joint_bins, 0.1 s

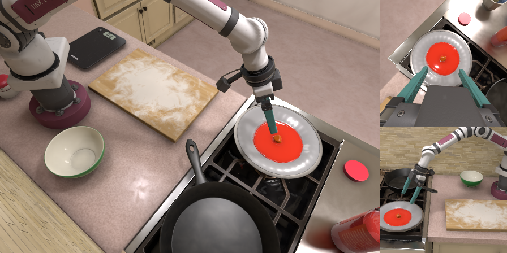R joints 19 53 62 -11 45 -21, 597 -203 133, 42 -14 -90, -19 -98 7, 80. Camera 325 -533 610, 10 55 -83, 99 -14 3

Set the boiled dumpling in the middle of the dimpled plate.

done
